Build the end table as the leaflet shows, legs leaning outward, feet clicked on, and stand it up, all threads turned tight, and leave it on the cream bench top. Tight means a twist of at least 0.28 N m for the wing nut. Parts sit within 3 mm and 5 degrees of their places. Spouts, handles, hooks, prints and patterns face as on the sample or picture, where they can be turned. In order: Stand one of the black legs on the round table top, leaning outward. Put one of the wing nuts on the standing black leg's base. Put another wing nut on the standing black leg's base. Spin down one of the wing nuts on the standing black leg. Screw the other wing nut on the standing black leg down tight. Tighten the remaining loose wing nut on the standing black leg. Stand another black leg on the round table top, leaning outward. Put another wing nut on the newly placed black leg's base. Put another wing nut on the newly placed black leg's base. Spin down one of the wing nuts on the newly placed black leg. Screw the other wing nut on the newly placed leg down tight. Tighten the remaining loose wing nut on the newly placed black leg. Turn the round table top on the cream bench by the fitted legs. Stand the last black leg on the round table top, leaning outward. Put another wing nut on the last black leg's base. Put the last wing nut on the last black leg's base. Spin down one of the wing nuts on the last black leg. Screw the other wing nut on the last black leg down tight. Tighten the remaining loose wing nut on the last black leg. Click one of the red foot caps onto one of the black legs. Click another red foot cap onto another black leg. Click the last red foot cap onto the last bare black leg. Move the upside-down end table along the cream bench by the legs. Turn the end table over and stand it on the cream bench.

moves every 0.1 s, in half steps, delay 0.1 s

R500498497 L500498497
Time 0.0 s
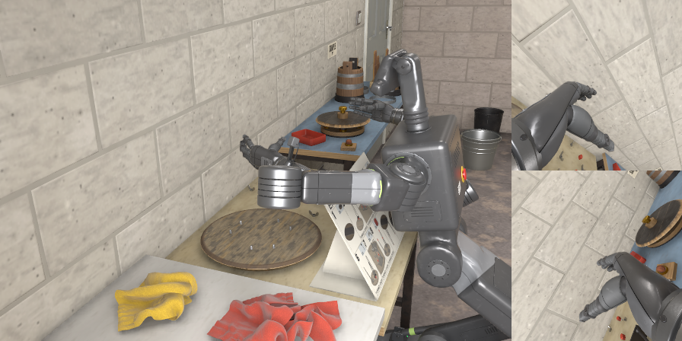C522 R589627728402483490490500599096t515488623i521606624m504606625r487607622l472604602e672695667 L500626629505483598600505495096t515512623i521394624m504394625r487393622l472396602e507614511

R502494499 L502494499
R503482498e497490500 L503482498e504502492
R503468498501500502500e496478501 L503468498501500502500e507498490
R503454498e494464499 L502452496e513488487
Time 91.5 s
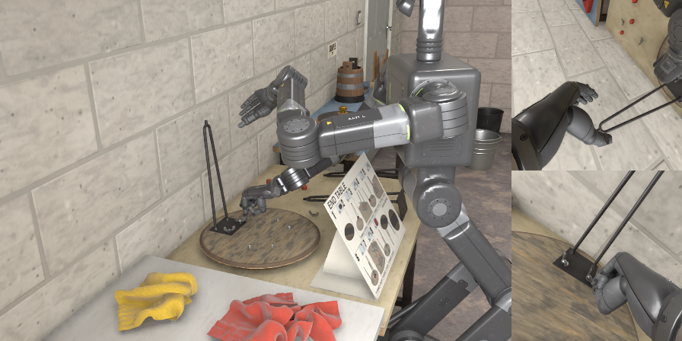C522 R483694631469595505414469540000t521544580i517550625m506543574r490540566l478539559e573649678 L486612630418557502486484402081t515502624i521405625m504406625r488405622l472404607e520596531

R467498472e469500471
R461496486i499502500e471496477
R458496499
R465496516i499505501
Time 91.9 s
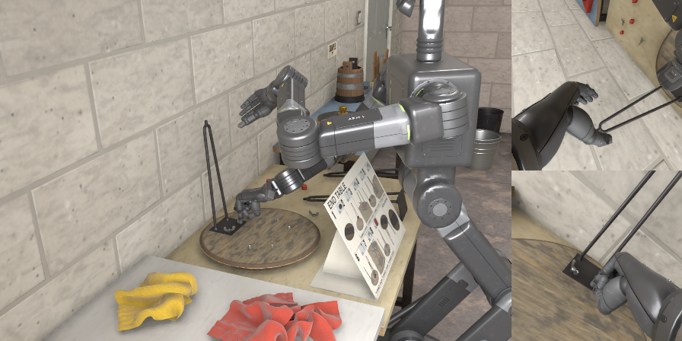C522 R476694629469595505413470540000t521544580i518546624m506543574r490540566l478539559e568648674 L486612630418557502486484402081t515502624i521405625m504406625r488405622l472404607e520596531

R474498528
R491498536
R507498540i499507502
R526498534i498508502
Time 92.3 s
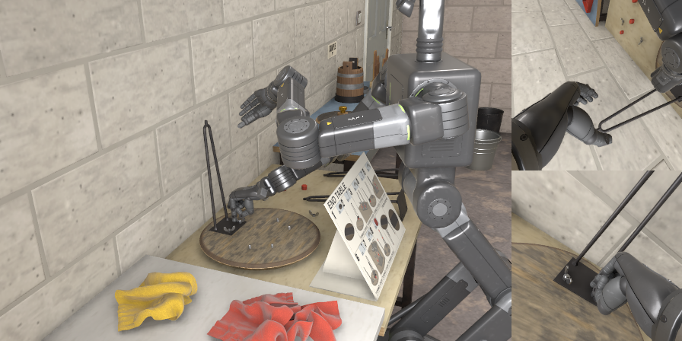C522 R474694634469595505413469539000t521544580i517547624m506543574r490540566l478539559e568647677 L486612630418557502486484402081t515502624i521405625m504406625r488405622l472404607e520596531

R535498528i498508502
R542498511i498507501
R545498496e521502515
R538500479
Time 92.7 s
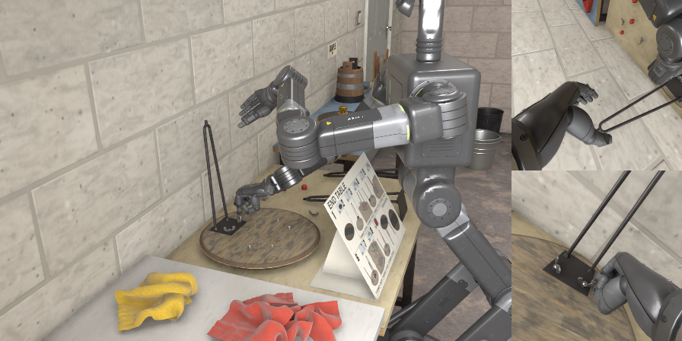C522 R482694637468595505414469540000t521544580i516553626m506543574r490540566l478539559e573647681 L486612630418557502486484402081t515502624i521405625m504406625r488405622l472404607e520596531

R527500470i499502500
R508498461
R493498460
R478498465i500501500
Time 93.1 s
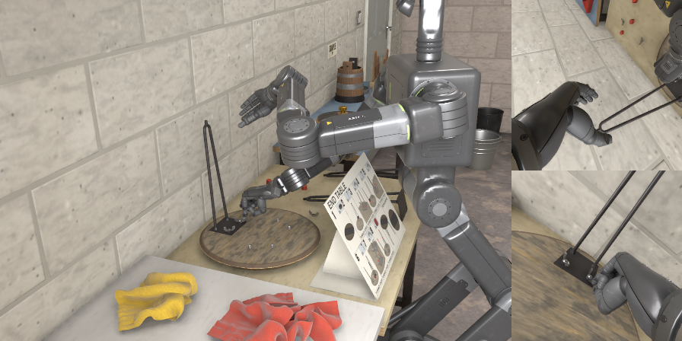C522 R483694632469595505414469540000t521544580i516553626m506543574r490540566l478539559e573649678 L486612630418557502486484402081t515502624i521405625m504406625r488405622l472404607e520596531

R468498474i500501500
R461496486i499502500
R459496503
R470496512
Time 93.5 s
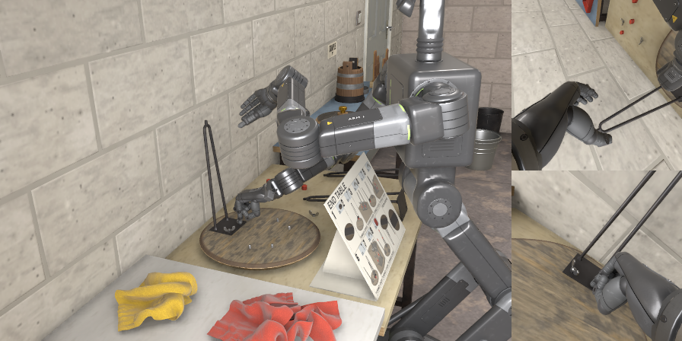C522 R477695629469595505413469540000t521544580i517546624m506543574r490540566l478539559e569649674 L486612630418557502486484402081t515502624i521405625m504406625r488405622l472404607e520596531

R482496517
hold
hold
hold
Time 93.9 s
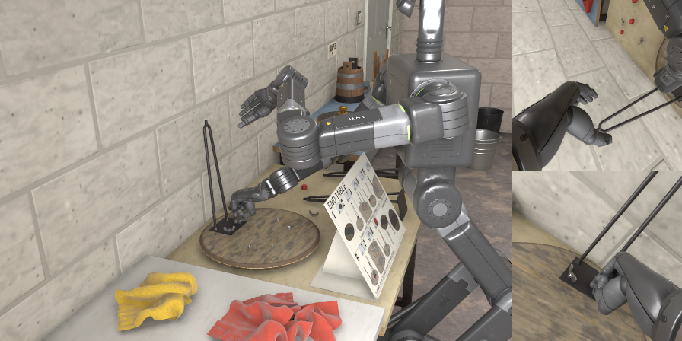C522 R475694630469595505413470539000t521544580i518546624m506543574r490540566l478539559e568648674 L486612630418557502486484402081t515502624i521405625m504406625r488405622l472404607e520596531

Ri498509502
hold
R504492501i498510502
R515486494i498511502e500496506
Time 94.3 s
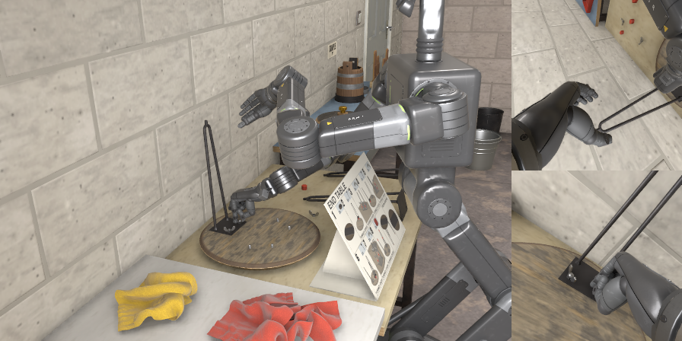C522 R475694630469595505413469539000t521544580i517548625m506543574r490540566l478539559e568648674 L486612630418557502486484402081t515502624i521405625m504406625r488405622l472404607e520596531

R521472486i498511502
R523456479
R524452473i500501500
R525460468i501496499
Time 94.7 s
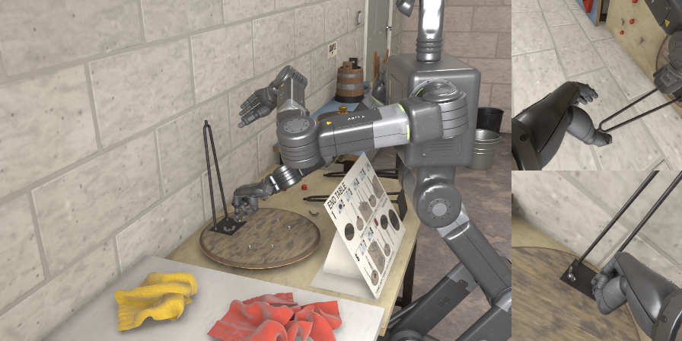C522 R479688627468595505414469540000t521544580i516552626m506543574r490540566l478539559e568648675 L486612630418557502486484402081t515502624i521405625m504406625r488405622l472404607e520596531

R521476471i501496499
hold
R505496495
hold
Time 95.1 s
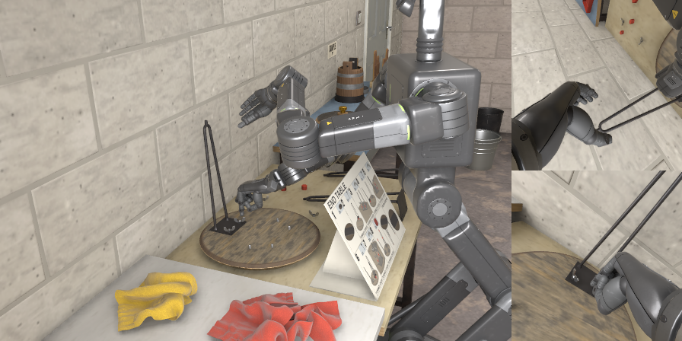C522 R481685624469595505413469540000t521544580i517548625m506543574r490540566l478539559e568648673 L486612630418557502486484402081t515502624i521405625m504406625r488405622l472404607e520596531

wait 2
Rt500500508i499508502
Rt498492529i497527504
Rt495467542i497544502
Rt495449532i499545498l501500500
Rt497456513i501533495
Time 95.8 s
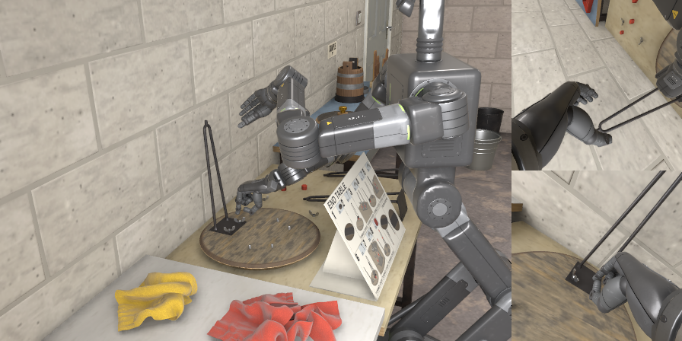C522 R481685624469595505413469540023t517525619i515582629m506543574r490540566l478539559e568648673 L486612630418557502486484402081t515502624i521405625m504406625r488405622l472404607e520596531

Rt499474499i501516496
Ri500506498
hold
R501498498502500499500t500503501i500497501
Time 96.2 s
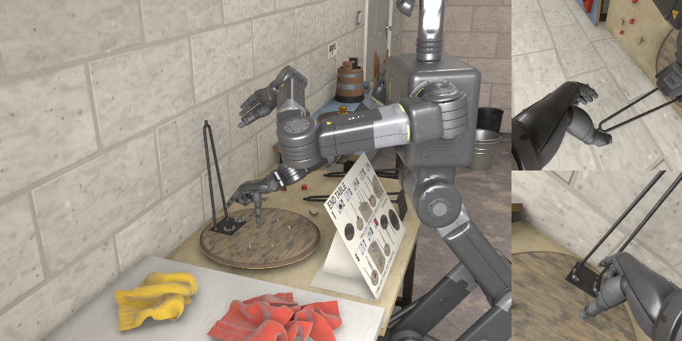C522 R481685624469595505413469540071t515489623i515605624m506543574r490540566l478539559e568648673 L486612630418557502486484402081t515502624i521405625m504406625r488405622l472404607e520596531

R500498500508490500500t500510501i500492502
R501496502516480500500t500511501i500489501
R500496506525468499500t500511500i500488500
R498494507531460498500t500510500i500489500e487472537
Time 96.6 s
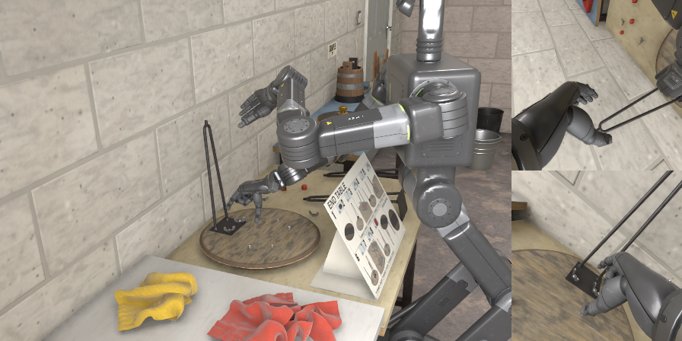C522 R481685624468594509410467530055t516499625i515595626m506543574r490540566l478539559e567647676 L486612630418557502486484402081t515502624i521405625m504406625r488405622l472404607e520596531

R498496509534456497500t500511500i500488500
R498496509536452496500t500512500i500488500
R500498508538452496500t500511500i500489500
R498496509539450498500t500510500i500488500e484460542
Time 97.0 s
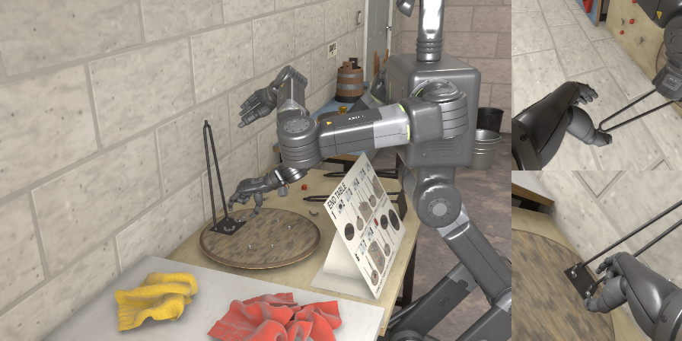C522 R480684627465591522406467490031t515515625i515578625m506543574r490540566l478539559e565640684 L486612630418557502486484402081t515502624i521405625m504406625r488405622l472404607e520596531

R498496509539450498500t500509500i500488500e484456540
R498496509537450498500t500509500i500489500e485456537
R500496508536452496500t500510500i500494500e486458533
R501498510536452496500t500504499i500495499e486456531
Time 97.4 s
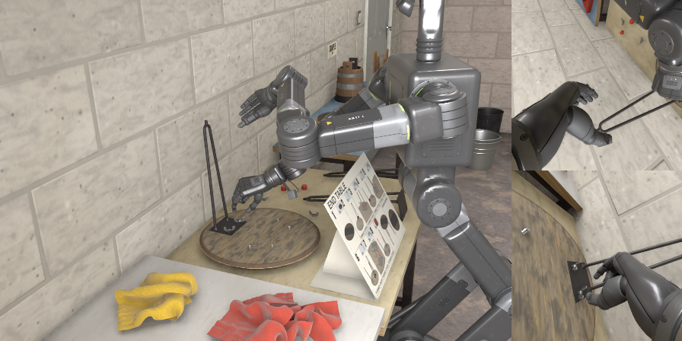C522 R479684629458585532415476453013t516526625i516565626m506543574r490540566l478539559e562632691 L486612630418557502486484402081t515502624i521405625m504406625r488405622l472404607e520596531

R501496510538452496500t501516495i502482494m500500498r500501498l501501498
R499498511536452496500t500501500i500499500m500500501r501500500l501500500
R500506508532456497500t500509498i501494498m500500499r500500499l501500499
R501514510529462498500t499494502i499509503m500500501r500500501l500500501
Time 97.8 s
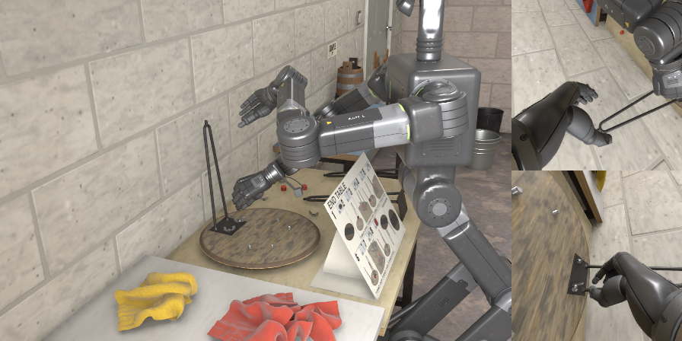C522 R479684631449577537434492425001t516534623i516557624m506543574r490540566l479539559e559624695 L486612630418557502486484402081t515502624i521405625m504406625r488405622l472404607e521596531

R502524506520474499500t499496501
R501528502510486499500i499507502
R501522498504494499500
R501510498
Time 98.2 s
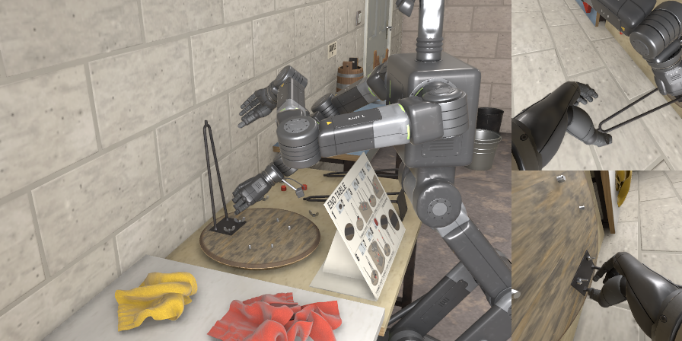C522 R478688632444574538444500417008t515531624i516563626m506543574r490540566l479539559e559623695 L486612630418557502486484402081t515502624i521405625m504406625r488405622l472404607e521596531

hold
R502498499
hold
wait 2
R501506498
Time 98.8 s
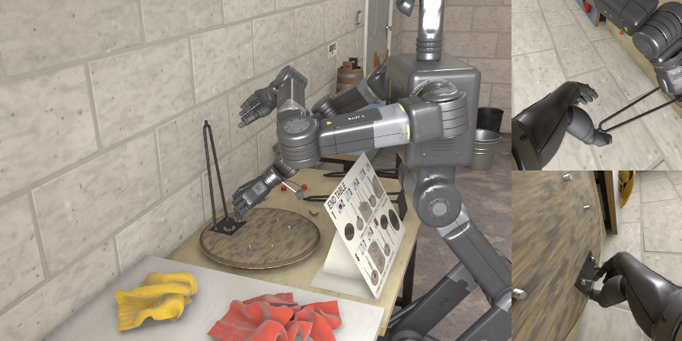C522 R479689632444574537444500417008t515530624i516563626m506543574r490540566l479539559e559624695 L486612630418557502486484402081t515502624i521405625m504406625r488405622l472404607e521596531

R501514498
R501520498
R501520498500502500500
R499514498497512497500
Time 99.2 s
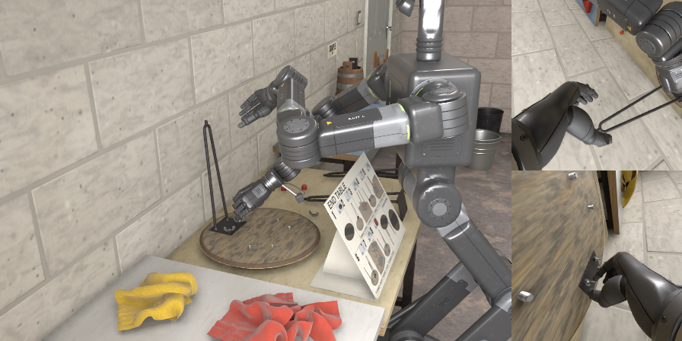C522 R479693632445575538443500418008t515530624i516563626m506543574r490540566l479539559e559626694 L486612630418557502486484402081t515502624i521405625m504406625r488405622l472404607e521596531

R499508496493526491500
R497500497491534488500e485510477
R499498496489538489500
R497496497489538491500
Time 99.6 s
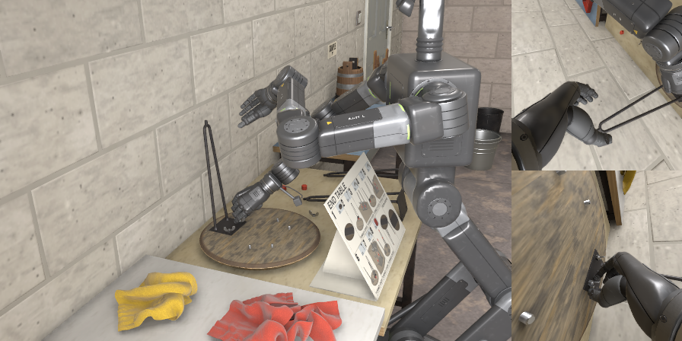C522 R478694632458580543429500429008t515530624i516563626m506543574r490540566l479539559e557628690 L486612630418557502486484402081t515502624i521405625m504406625r488405622l472404607e521596531

R497496497489538491500
R496496499487538491500
R496496499487536491500t501501500
R498496499487536491500t501502500
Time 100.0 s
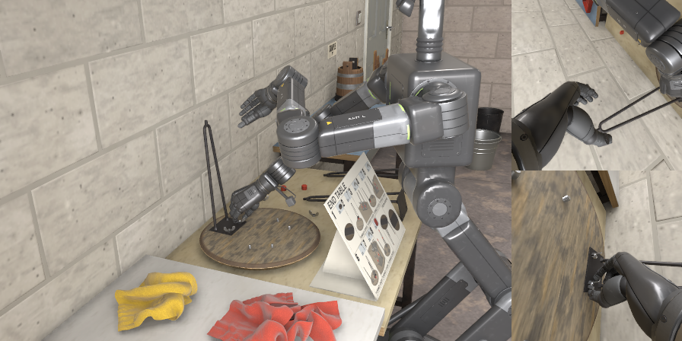C522 R478694632476586544413500451010t514529625i516563626m506543574r490540566l479539559e556631685 L486612630418557502486484402081t515502624i521405625m504406625r488405622l472404607e521596531

R498496499488536493500i499500500e488508478
R496496499486538495500
R496496499484538496500t502503500
R496496499484538496500i499500499
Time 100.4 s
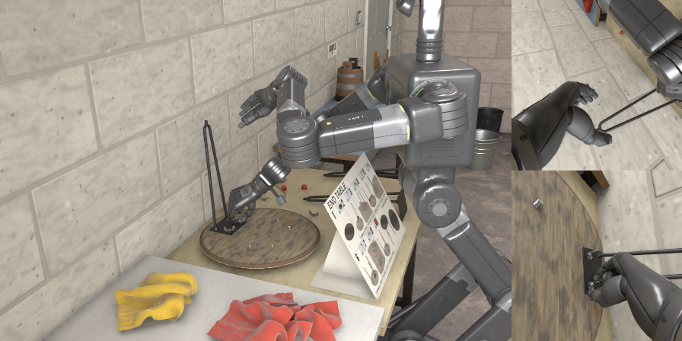C522 R478694632489591539403500474010t514528625i515563625m506543574r490540566l479539559e554633681 L486612630418557502486484402081t515502624i521405625m504406625r488405622l472404607e520596531

R496496501484538496500t502505499
R496496501485538498500
R498496501485536500500t503506498i499500500
R498496501485536500500i500501500
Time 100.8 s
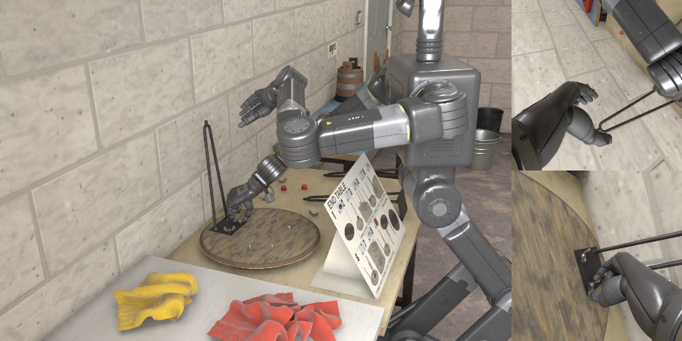C522 R478694632498595532400500495011t513528625i515563625m506543574r490540566l479539559e554635677 L486612630418557502486484402081t515502624i521405625m504406625r488405622l472404607e520596531

R496496501485536500500t502510498i500497499m500500499r500500499l500500499
R496496501486538502500t503515497i501491498m500500497r500500497l501500497e495506481
R496496501486538502500t504522493i502485495
R498496501485538504500t506526492i503483494m500500497r500500497l501501497
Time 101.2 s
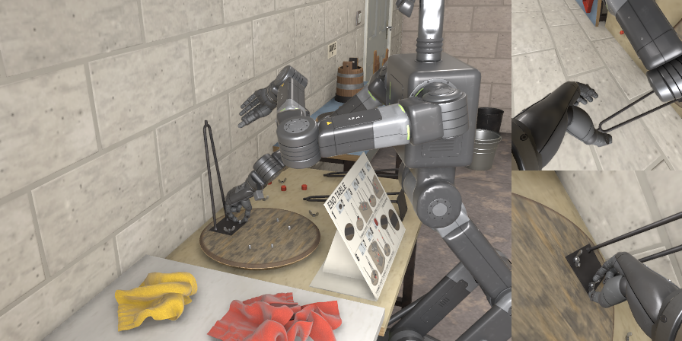C522 R477694632505598521402500522002t509534623i516559624m506544571r490540563l479539557e554637674 L486612630418557502486484402081t515502624i521405625m504406625r488405622l472404607e520596531

R500496500485538504500t507518494i502487495m500500497r500500497
R502498499488538503500t507507498i501492497m500500497r500500497l500500498
R501498498494538502500t507503500i500496499m500500497r500500497l500500498
R501498498498538501500t507500501i499499500m500500497l500500498
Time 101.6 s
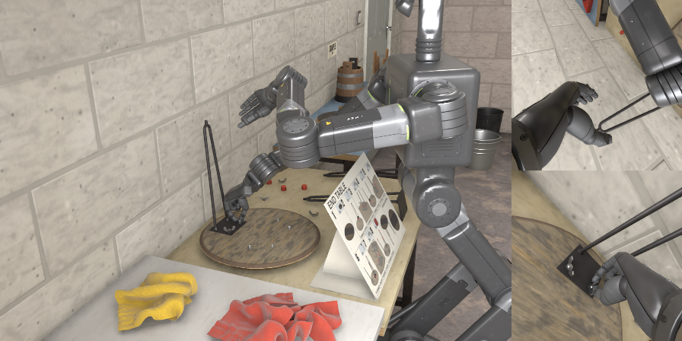C522 R476694632507599512411500545000t507540622i517557624m506544568r490540560l479540554e554639670 L486612630418557502486484402081t515502624i521405625m504406625r488405622l472404607e520596531

R503496497501536502500t508498501i499501500m500500497r500501497l500501498
R504498499500532500500t509496502i499503501m500501498r500501499
R504498499502526499500t508494502i498504501m500501500r500501500l500500501
R504498499502516499500m500500502r500500502l500500502
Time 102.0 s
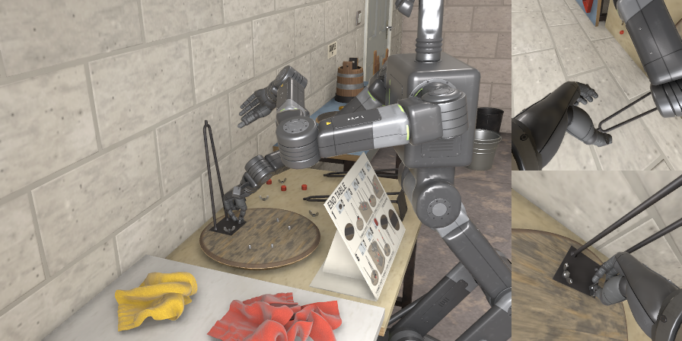C522 R476694632509599511421500561000t507541621i517558624m506544566r490541559l478540553e552640665 L486612630418557502486484402081t515502624i521405625m504406625r488405622l472404607e520596531

Rt508492503i498503501m500499504r500500503l501499503
Rm500499504r500500503
Ri498504501m500500503l500499502
Rt508492503m500500502r500500502l500500502
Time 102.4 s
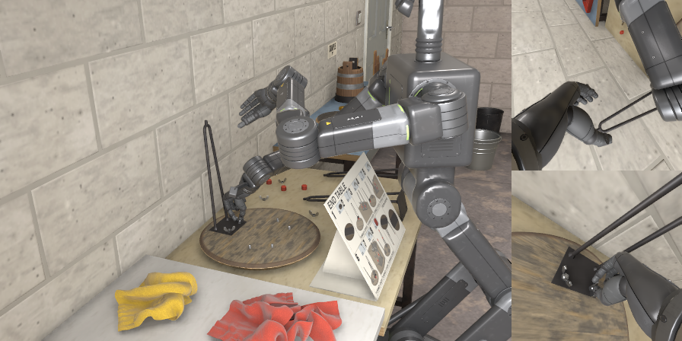C522 R476694632508599511422500562000t507540621i517557624m507544570r490541562l479539556e552640664 L486612630418557502486484402081t515502624i521405625m504406625r488405622l472404607e520596531

R506498498500506500500m500500502
R506498498500518500500r500499502
R504498501500528500500l500500501
R504498501502532499500m500500501
R506498500502532499500t509495503e484494471
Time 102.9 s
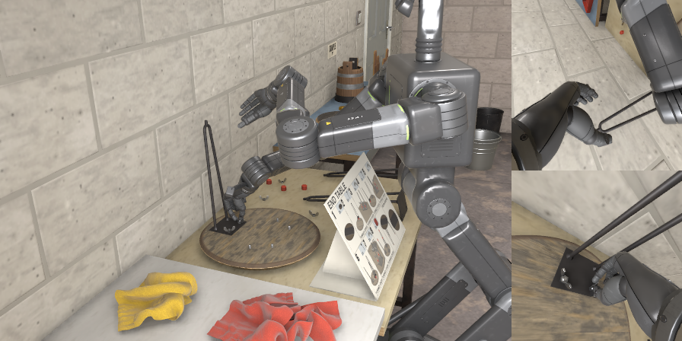C522 R476694633510599509431500573000t506540621i517557624m507543572r490540564l478539558e550640660 L486612630418557502486484402081t515502624i521405625m504406625r488405622l472404607e520596531

R506498500502528499500
R506498500502520499500
hold
hold
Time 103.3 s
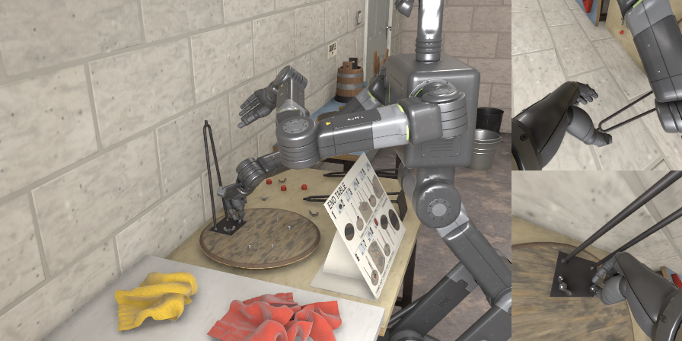C522 R476694633511599508441500581000t505540622i517557624m507543572r490540564l478539558e549640657 L486612630418557502486484402081t515502624i521405625m504406625r488405622l472404607e520596531

hold
R508498498501490498500
R508498498503476497500
R510498497503462497500
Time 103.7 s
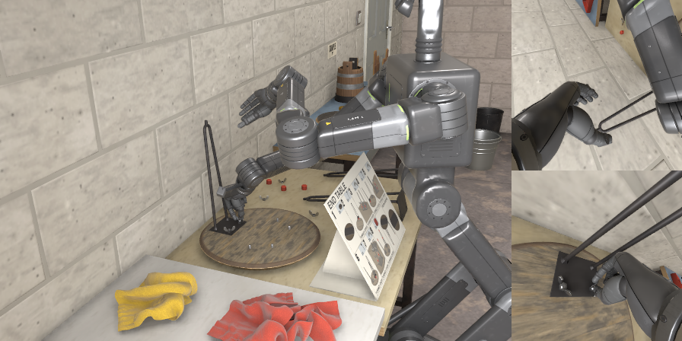C522 R476694633511599510436500577000t506540622i517558624m507543572r490540564l478539558e549640658 L486612630418557502486484402081t515502624i521405625m504406625r488405622l472404607e520596531

R512498497505452496500
R512498497505444496500t508491502
R512498497505440496500
R512492497505438496500i499503501
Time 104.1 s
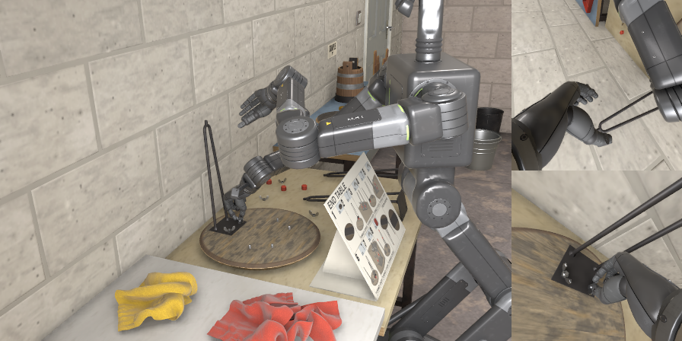C522 R477694633508598516414499551000t513541622i516560624m507543572r490540564l478539558e552640667 L486612630418557502486484402081t515502624i521405625m504406625r488405622l472404607e520596531

R517486495507438496500t502493503i499502501e513482561
R537472490510440499500t501491502
R556464485515442502500t501495502
R568470483518444503500t501496500i500498499m500500502r500500502l500500501
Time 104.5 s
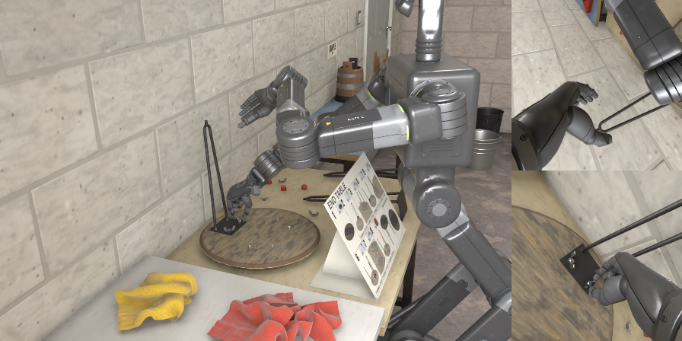C522 R482689632501597524401498515005t515533624i515563626m507543572r490540564l478539558e555637678 L486612630418557502486484402081t515502624i521405625m504406625r488405622l472404607e520596531

R569484479520442505500
R552496477520442505500t500498500
R532500475521440507500l501500501
R505500472521442507500e495476520
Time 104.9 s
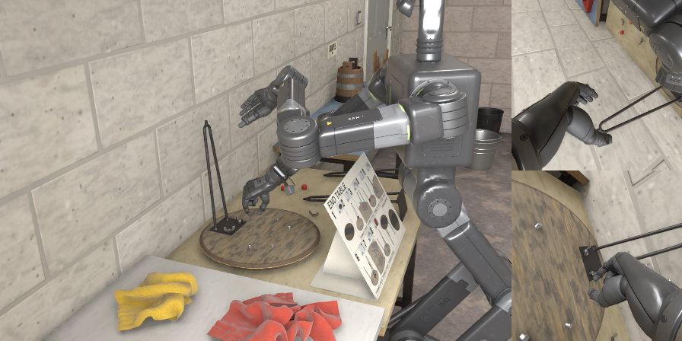C522 R491688628486593534403494477007t515531624i515563625m507543574r490540566l479539559e560635686 L486612630418557502486484402081t515502624i521405625m504406625r488405622l472404607e520596531

R481500470521442507500
R454498467521442507500
R437498466520444505500
R426498466516448506500
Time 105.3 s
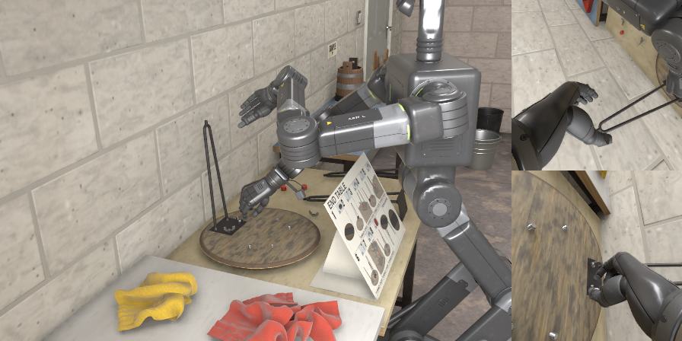C522 R483688623469587538419497441008t515531624i515563625m507543574r490540566l479539560e555630686 L486612630418557502486484402081t515502624i521405625m504406625r488405622l472404607e520596531

R431500469514456505500
R444504478509468504500
R462506483507478502500
R481506493
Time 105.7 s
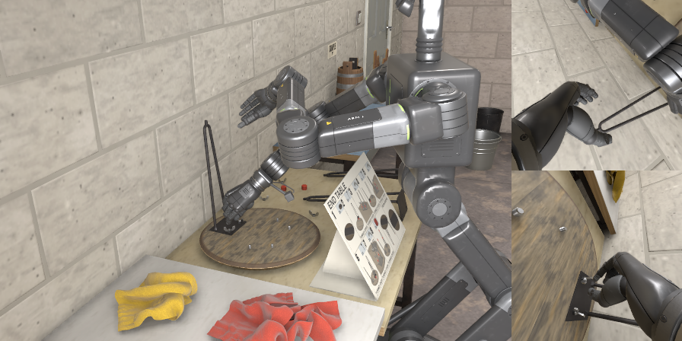C522 R471689618458583536436501423008t515531624i515563625m507543574r490540566l479539560e549626682 L486612630418557502486484402081t515502624i521405625m504406625r488405622l472404607e520596531

hold
R501498498501498502500
hold
hold
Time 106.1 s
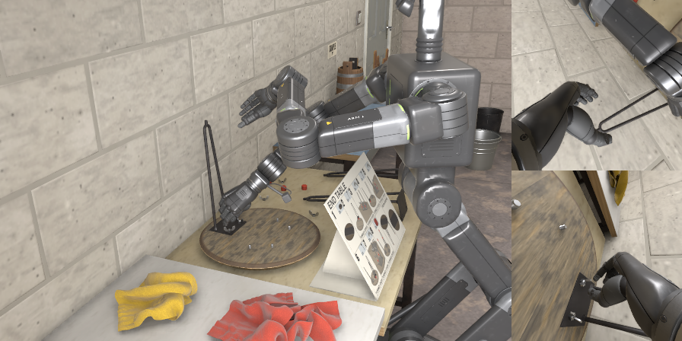C522 R470689618456583536437500423008t515531624i515563625m507543574r490540566l479539560e548626682 L486612630418557502486484402081t515502624i521405625m504406625r488405622l472404607e520596531

R502498499
hold
hold
R504500499
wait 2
R501496498
